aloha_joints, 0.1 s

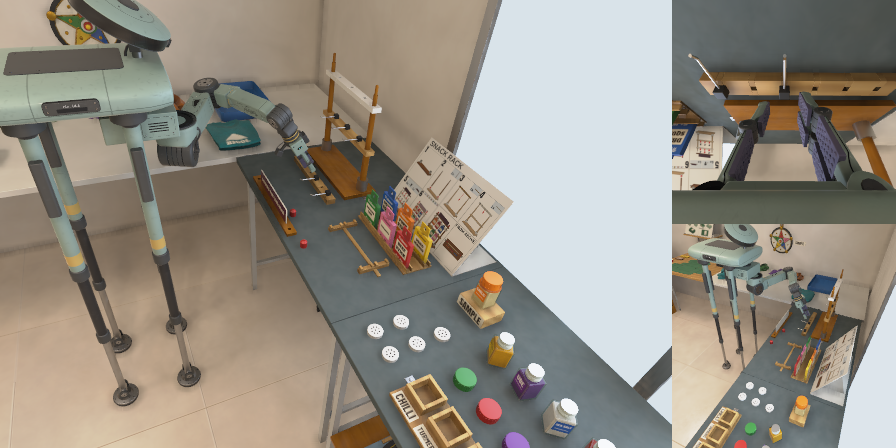R joints -67 96 79 133 106 82 112, 692 -3 897, 50 0 -87, 0 100 0, 36. Torso joints 618. Base. Camera 86 -1321 1772, 39 68 -62, 90 -43 9
[-1.169, 1.677, 1.386, 2.324, 1.851, 1.425, 1.951, 0.30, 0.618, 0.000, 0.000, 0.000]

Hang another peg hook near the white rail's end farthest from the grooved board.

[-1.166, 1.674, 1.395, 2.319, 1.859, 1.421, 1.952, 0.30, 0.618, 0.000, 0.000, 0.000]
